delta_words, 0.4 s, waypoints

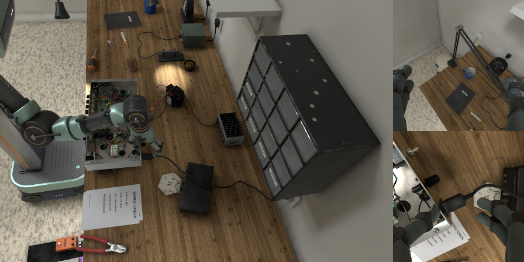R -91 898 519, 10 99 -3, 96 -10 -26, 53, tips 0 -35 145, 12 35 147, -12 35 146. L -434 433 1517, 39 69 62, 86 -3 -51, 126, tips 0 75 145, 12 -74 147, -12 -74 147. Camera 1056, 9 82 57, 99 -11 0

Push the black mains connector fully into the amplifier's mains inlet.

R left 6 up 2 tipaway 1 ccw 24 tipleft 6 open 1t500499500i500501499m500500500 L right 1 near 1 tipaway 0
